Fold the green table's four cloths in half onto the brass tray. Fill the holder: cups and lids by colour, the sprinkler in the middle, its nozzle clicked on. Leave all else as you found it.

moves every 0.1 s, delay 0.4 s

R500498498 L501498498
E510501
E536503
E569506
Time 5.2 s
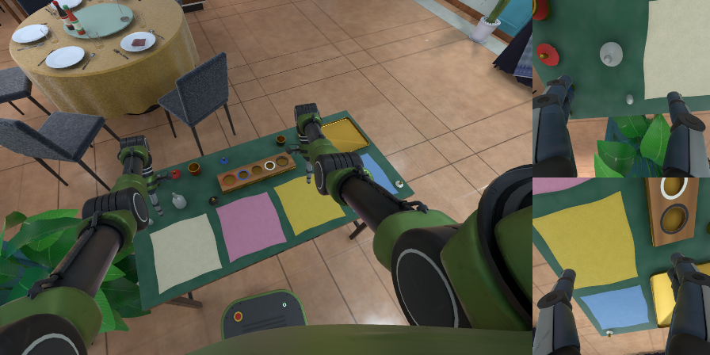C560 R539712389500600500478500597126t500425646i512574647m488574647e544626324 L395716354500600500522500402126t500575645i512426647m488426647e419625296 E487559

E597508
E608510
R500499497 E599509
E571506
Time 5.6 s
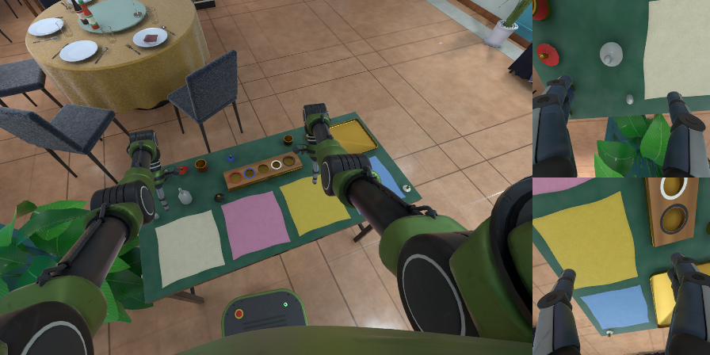C560 R551711385500600500485500599126t500425646i512574647m488574647e551626321 L405716362500600500515500401126t500575645i512426647m488426647e424624303 E492559

hold
hold
hold
hold
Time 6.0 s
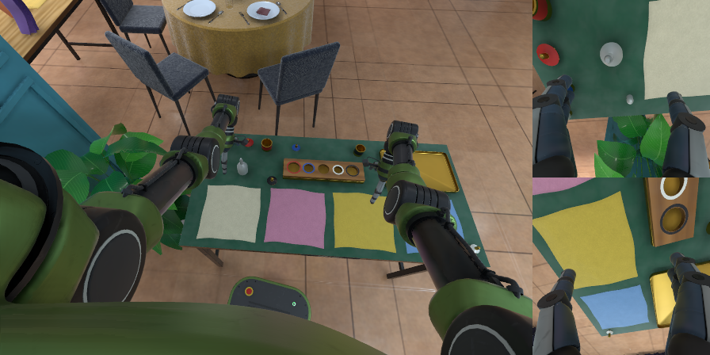C562 R611711351500600500528500596126t500425646i512574647m488574647e584625292 L468715391500600500472500404126t500575645i512426647m488426647e461624329 E517562

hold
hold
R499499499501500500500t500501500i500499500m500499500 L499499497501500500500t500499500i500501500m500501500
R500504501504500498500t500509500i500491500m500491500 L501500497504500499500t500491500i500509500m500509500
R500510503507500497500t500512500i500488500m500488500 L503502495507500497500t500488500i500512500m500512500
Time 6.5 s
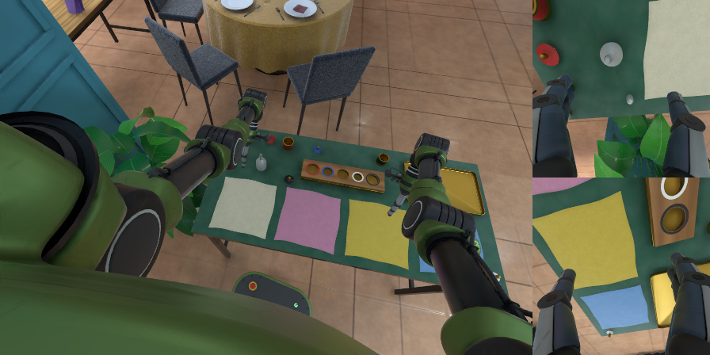C563 R621711340500600500537500593126t500425646i512574647m488574647e589625284 L483715393500600500463500407126t500575645i512426647m488426647e470624332 E522562

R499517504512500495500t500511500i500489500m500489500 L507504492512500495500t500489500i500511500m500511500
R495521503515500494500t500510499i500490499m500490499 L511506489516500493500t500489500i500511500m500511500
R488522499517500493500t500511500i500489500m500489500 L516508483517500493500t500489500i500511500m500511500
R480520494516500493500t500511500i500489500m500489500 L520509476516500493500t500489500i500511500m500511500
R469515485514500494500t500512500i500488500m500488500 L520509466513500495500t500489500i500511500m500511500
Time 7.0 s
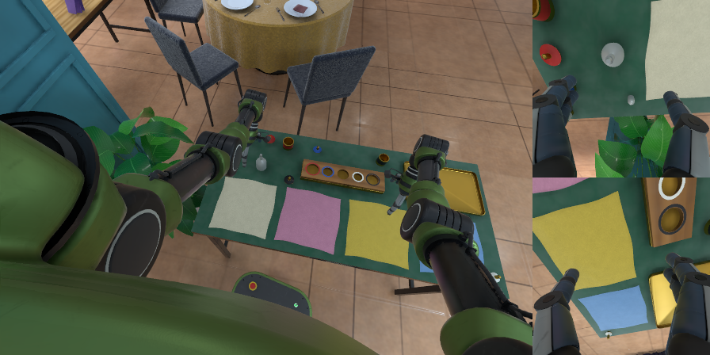C563 R621712341501600503537496593116t500433646i512566647m488566647e588627282 L483715393501600503463503407116t500568646i512434647m488434647e469628328 E522562

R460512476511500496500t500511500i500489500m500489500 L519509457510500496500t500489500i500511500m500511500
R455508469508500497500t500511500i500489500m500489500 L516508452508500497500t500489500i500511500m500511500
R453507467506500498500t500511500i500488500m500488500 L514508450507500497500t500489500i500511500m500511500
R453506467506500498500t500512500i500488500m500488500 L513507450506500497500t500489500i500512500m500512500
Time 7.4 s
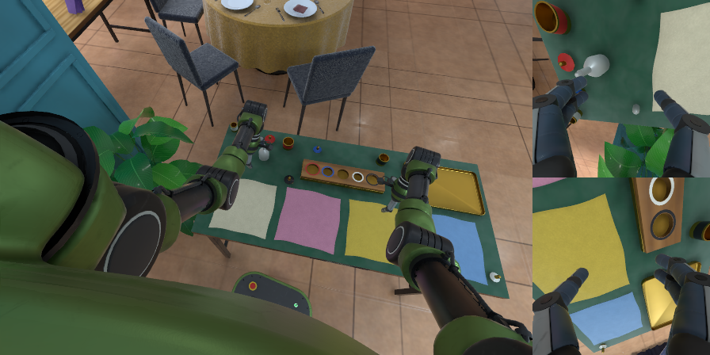C563 R618720342508597521536478591090t500446646i512553647m488553647e582638272 L488718389508597521464523409090t500554646i512447647m488447647e467642311 E522562

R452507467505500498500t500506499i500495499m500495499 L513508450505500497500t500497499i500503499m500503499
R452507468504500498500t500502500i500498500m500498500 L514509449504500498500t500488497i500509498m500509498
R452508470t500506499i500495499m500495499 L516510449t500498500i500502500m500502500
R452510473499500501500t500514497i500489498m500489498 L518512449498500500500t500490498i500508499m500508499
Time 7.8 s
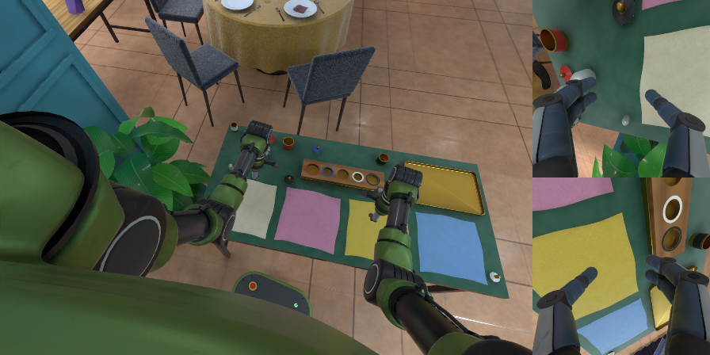C563 R605723334512594531535466588063t500459646i512540647m488540647e570651253 L495721375512594532465534412064t500541646i512460647m488460647e464652292 E522562

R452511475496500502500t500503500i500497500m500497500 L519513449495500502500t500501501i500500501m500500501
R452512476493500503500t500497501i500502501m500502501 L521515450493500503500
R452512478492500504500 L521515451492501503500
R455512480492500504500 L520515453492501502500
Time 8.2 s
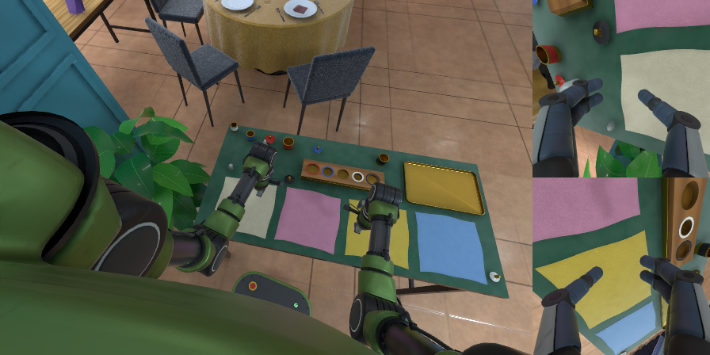C563 R589726324515592536534461586050t500466645i512533646m488533646e561656237 L500724358514592536466539414045t500531644i512468646m488468646e460656276 E522562

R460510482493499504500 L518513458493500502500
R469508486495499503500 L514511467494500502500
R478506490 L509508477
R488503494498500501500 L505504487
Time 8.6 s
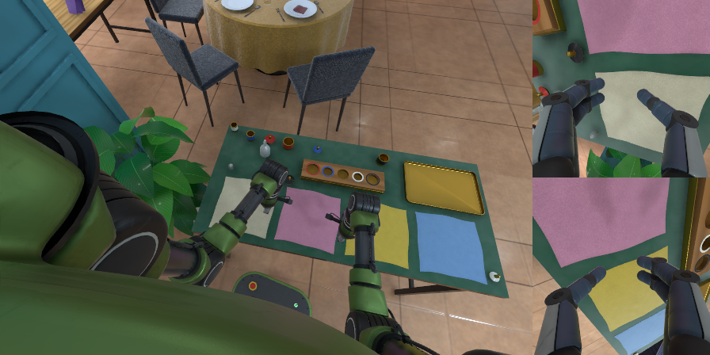C563 R573730316513595530535468588044t500469645i512530647m488530647e558657230 L507729342511595531465533412045t500531645i512469647m488469647e458657270 E522562

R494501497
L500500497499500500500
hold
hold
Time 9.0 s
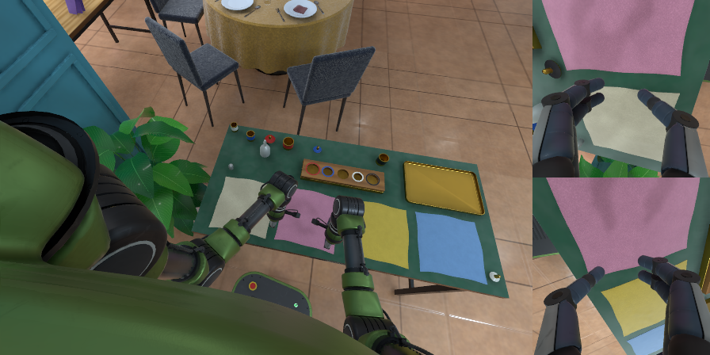C563 R561733311510597523535475590046t500468646i512531647m488531647e557657229 L512733330509597524464526410046t500532645i512469647m488469647e458657269 E522562

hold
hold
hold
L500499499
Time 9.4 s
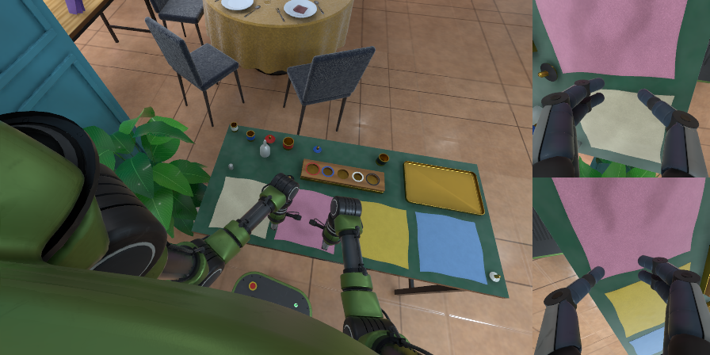C563 R560733310509597522536476590046t500468646i512531647m488531647e557657229 L513733328509597523464524410046t500532645i512469647m488469647e458657268 E522562

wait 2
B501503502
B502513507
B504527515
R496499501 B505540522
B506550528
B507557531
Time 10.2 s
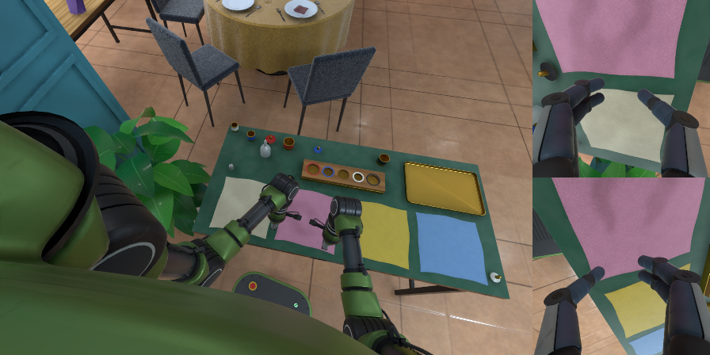C562 R559733310509597523536476590046t500468646i512531647m488531647e556657229 L513733328509597523464524410046t500532645i512469647m488469647e458657269 E522562

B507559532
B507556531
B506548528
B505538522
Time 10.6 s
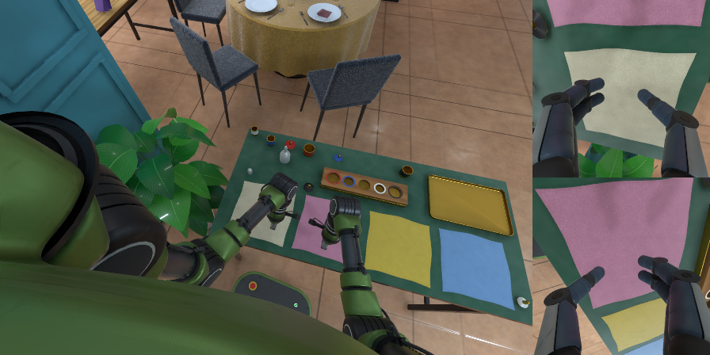C562 R558733310509597522536476590046t500468646i512531647m488531647e558657227 L512733329509597523464524410046t500532645i512469647m488469647e460657267 E522562

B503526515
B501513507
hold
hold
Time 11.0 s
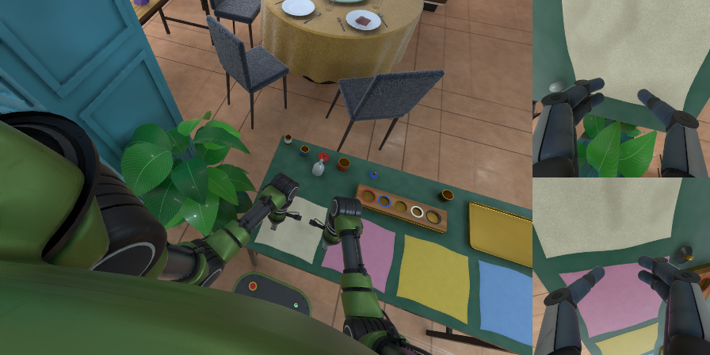C563 R561733309510597522535476590046t500468646i512531647m488531647e560657226 L514733327509597522464524410046t500532645i512469647m488469647e462657266 E522562

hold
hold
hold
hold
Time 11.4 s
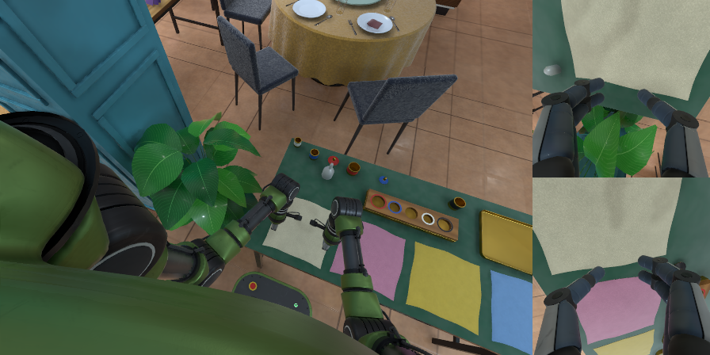C563 R561733309509597522536476590046t500468646i512531647m488531647e558657228 L514733327509597523464524410046t500532645i512469647m488469647e459657268 E522562

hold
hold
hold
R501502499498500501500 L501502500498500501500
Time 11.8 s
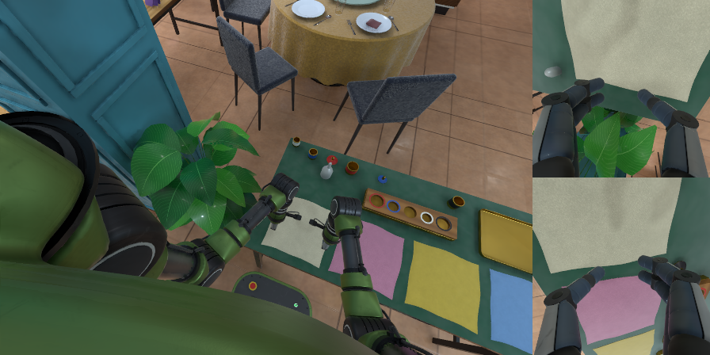C563 R560733310509597522536476590046t500468646i512531647m488531647e556657229 L513733328509597523464524410046t500532645i512469647m488469647e458657268 E522562

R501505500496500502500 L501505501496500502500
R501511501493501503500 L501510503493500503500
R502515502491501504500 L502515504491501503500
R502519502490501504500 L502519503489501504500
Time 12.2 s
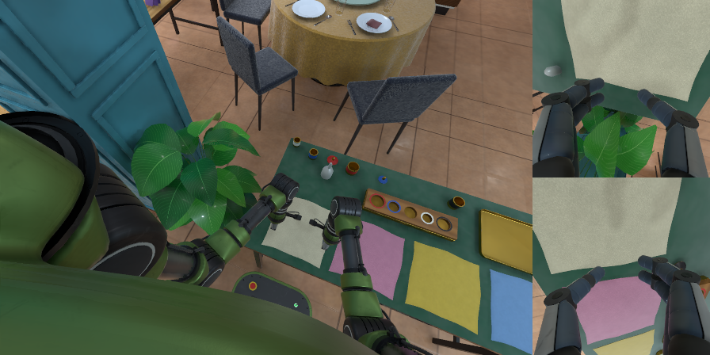C563 R560733310509597522536476590046t500468646i512531647m488531647e556657229 L513733328509597523464524410046t500532645i512469647m488469647e458657268 E522562

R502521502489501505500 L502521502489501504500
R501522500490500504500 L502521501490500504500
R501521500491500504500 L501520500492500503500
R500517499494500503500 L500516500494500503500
